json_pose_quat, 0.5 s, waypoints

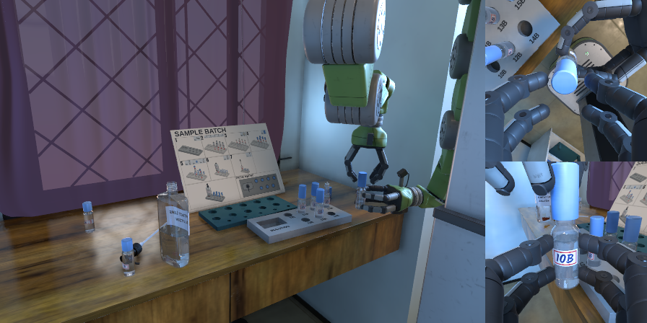R 295 -125 851, 34 94 0, 94 -34 0, 21, tips 19 -18 146, 18 19 146, -18 19 146, -18 -18 146. L 283 -104 929, 3 0 -100, -71 -70 -2, 34, tips 18 25 147, 18 -25 147, -18 -25 146, -18 25 146. Base. Camera -347 646 1206, 85 -47 -25, -48 -88 1
{"right": {"position": [0.295, -0.125, 0.851], "rotation": [0.406, -0.579, -0.404, -0.580], "gripper": 0.021, "thumb": [0.019, -0.018, 0.146], "index": [0.018, 0.019, 0.146], "middle": [-0.018, 0.019, 0.146], "ring": [-0.018, -0.018, 0.146]}, "left": {"position": [0.283, -0.104, 0.929], "rotation": [0.005, -0.922, 0.387, -0.012], "gripper": 0.034, "thumb": [0.018, 0.025, 0.147], "index": [0.018, -0.025, 0.147], "middle": [-0.018, -0.025, 0.146], "ring": [-0.018, 0.025, 0.146]}, "base": [0.000, 0.000, 0.000]}

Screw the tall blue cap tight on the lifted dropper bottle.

{"right": {"gripper": 0.006, "thumb": [0.019, -0.003, 0.139], "index": [0.018, 0.000, 0.139], "middle": [-0.018, -0.001, 0.138], "ring": [-0.018, 0.003, 0.136]}, "left": {"position": [0.276, -0.126, 0.928], "rotation": [0.012, -0.984, -0.175, -0.007], "index": [0.018, -0.026, 0.147], "ring": [-0.018, 0.024, 0.146]}}
